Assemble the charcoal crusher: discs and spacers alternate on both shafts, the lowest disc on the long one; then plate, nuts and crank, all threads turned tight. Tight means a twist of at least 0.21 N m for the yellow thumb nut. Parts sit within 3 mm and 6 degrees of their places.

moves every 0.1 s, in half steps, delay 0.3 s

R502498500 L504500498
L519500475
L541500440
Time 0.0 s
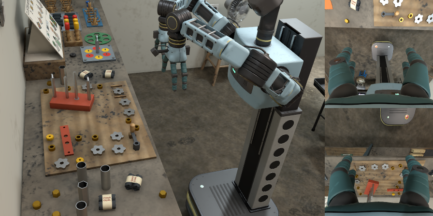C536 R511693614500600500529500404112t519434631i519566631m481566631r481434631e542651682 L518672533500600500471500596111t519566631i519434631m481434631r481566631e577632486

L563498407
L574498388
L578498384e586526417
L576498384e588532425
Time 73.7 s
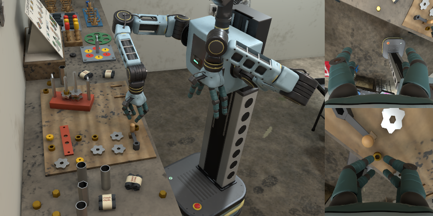C536 R483743563500600501412500548018t519483631i519517631m481517631r481483631e463666633 L545672495500600500442500581111t519566631i519434631m481434631r481566631e614649490

hold
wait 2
R500524502498500502500
R498546502
R498558502
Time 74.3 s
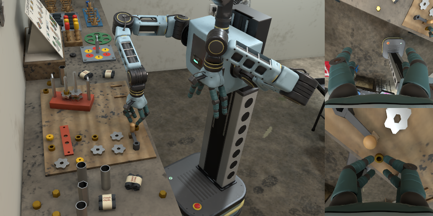C536 R484745562500600501412500547018t519483631i519517631m481517631r481483631e463667632 L545672496500600500442500581111t519566631i519434631m481434631r481566631e614649490

R498548502t500505500i500496500m500495500r500505500
R500534502
R500520502t500505500i500496500m500495500
Rt500505500i500496500m500495500r500505500
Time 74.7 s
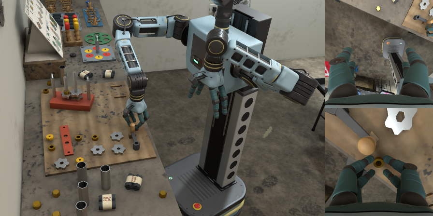C536 R483753562500600500412500547018t519483631i519517631m481517631r481483631e463670631 L545672496500600500442500581111t519566631i519434631m481434631r481566631e614649490

Rt500505500i500496500m500495500r500505500
R500500502t500505500i500496500m500495500r500505500
Rt500505500i500496500m500495500r500505500
Rt500504500i500496500m500495500r500505500
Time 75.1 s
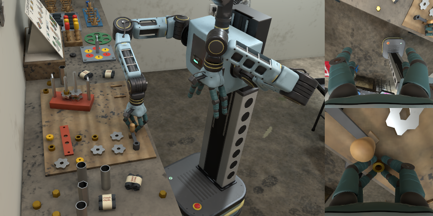C536 R483756562500600500412500547007t519490631i519512631m481511631r481489631e464672631 L545672496500600500442500581111t519566631i519434631m481434631r481566631e614649490

Ri500496500
Rm500498499r500501499
Rt500507497i500492497m500491496r500509496
Rt500511495i500485493m500484492r500517492
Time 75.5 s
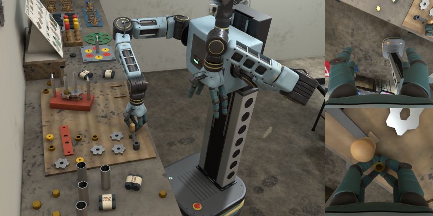C536 R483756562500600500412500547000t519494632i519509631m481507632r481493632e464672631 L545672496500600500442500581111t519566631i519434631m481434631r481566631e614649490

R500492502t500515492i500481489m500479489r500521489
R500454504500502500500t500513493
R494410506500504498500t499509495i500486492m500485492r500515492
R479388515500510498500t499509495i500484492m500484491r500516491
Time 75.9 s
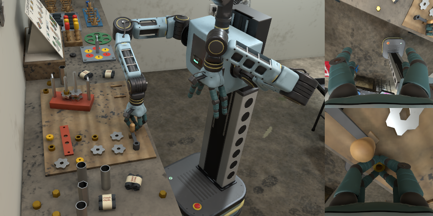C536 R483756562500600500412500547000t519498630i519504630m481503630r481497630e464672631 L545672495500600500442500581111t519566631i519434631m481434631r481566631e614649490

R459392526500518500500i500483491m500483490r500517490
R434412542500530500500t499509495
R413430555500540500500e498470570
R397442564500546500500e500476574
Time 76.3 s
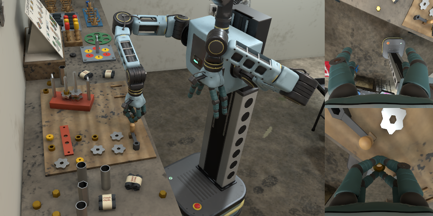C536 R481743563500600500413500550000t519499630i519505630m481503630r481497630e463667634 L545672495500600500442500581111t519566631i519434631m481434631r481566631e614649490

R393448568500548500500
R393448568500550500500t500510495
R391448568502550500500
R391448566502550500500
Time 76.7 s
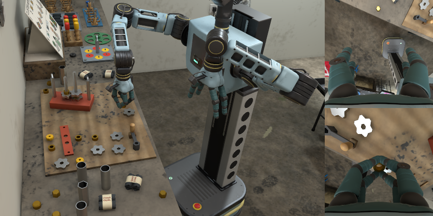C536 R466731572500600499427501568000t519499630i519505630m481503630r481497630e462662646 L545672496500600500442500581111t519566631i519434631m481434631r481566631e614649490

R391450566502550500500i500484491m500483491r500517491
R391450566500550500500t499509495r500516491
R391448566500550502500m500484491
R391448568502550502500i500485492e504486508
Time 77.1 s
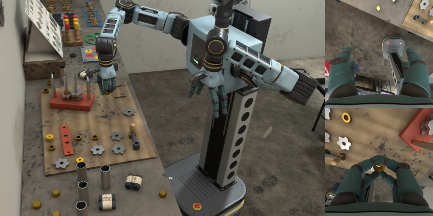C536 R448722583501600499449501586000t520498630i519505630m481503630r481497630e463660657 L545672496500600500442500581111t519566631i519434631m481434631r481566631e614649490

R393450566502550502500t499510495i500483491m500483490r500517490e504484500
R395456564502548502500
R403464559500544502500
R422476548502536502500t499509495i500485491m500484491r500516491
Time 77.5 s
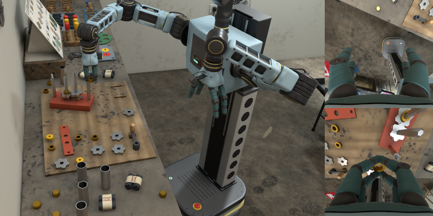C536 R429714593501600499477501597000t519499630i519505630m481503630r481497630e464659662 L545672496500600500442500581111t519566631i519434631m481434631r481566631e614649490

R446486535502526502500t499510495i500483491m500483490r500518490
R471494520t499508496i500485492m500485492r500516492
R486496509500506502500t499510495i500483491m500483490r500517490
hold
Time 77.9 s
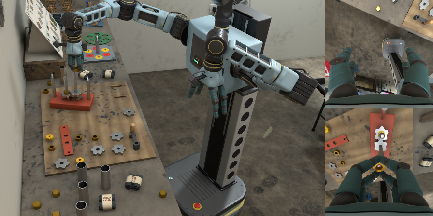C536 R413708603501600499501501600000t519499630i519505630m481503630r481497630e464658660 L545672496500600500442500581111t519566631i519434631m481434631r481566631e614649490

Rt499508496i500486493m500486492r500515492
Rt499510495i500483491m500483490r500518490
hold
Rt500507496i500486493m500486493r500514492
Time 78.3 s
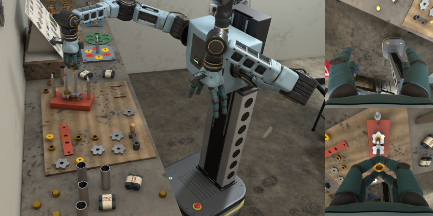C536 R410707604500600499505501600000t519499630i519505630m481503630r481497630e464658659 L545672496500600500442500581111t519566631i519434631m481434631r481566631e614649490

Ri500487493m500487493
hold
Rt499510495i500483490m500483490r500518490
Rt499509495i500483491r500517490
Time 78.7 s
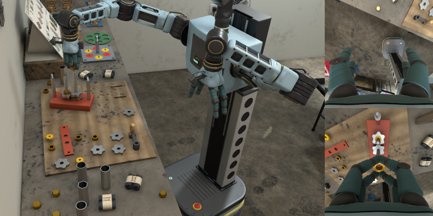C536 R410707604500600499505501600000t519499630i519505630m481503630r481497631e464658659 L545672496500600500442500581111t519566631i519434631m481434631r481566631e614649490

R502500500t499510495i500483490r500518490
R504508498t499509495i500484491r500517490
R506516496t499510495i500483491r500518490
R506524498t499509495r500517490
R504530500t499510495r500518490
R502544500t499509495i500484491m500484491r500517490
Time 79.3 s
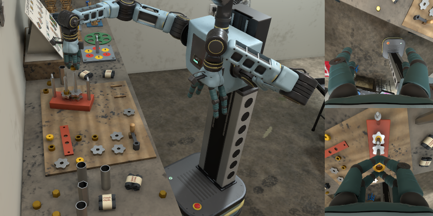C536 R410708604500600499505501600000t519499629i519505630m481503630r481497630e464658659 L545672496500600500442500581111t519566631i519434631m481434631r481566631e614649490

R502558500
R502570502
R502574502
R502574502t499510495i500483490m500483490r500518490
